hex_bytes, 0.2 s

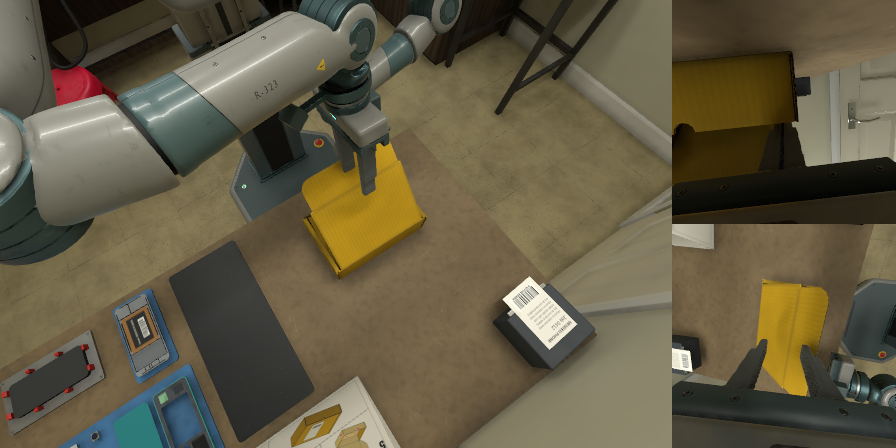R 11 498 282, 10 98 -15, -53 18 83, 55. L 104 623 325, 57 8 -82, 82 5 57, 2. Base. Camera 718, -5 93 35, 100 6 0

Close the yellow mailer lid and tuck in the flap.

7FB8768CB8837FF80091F800800800800800800FFF800800800
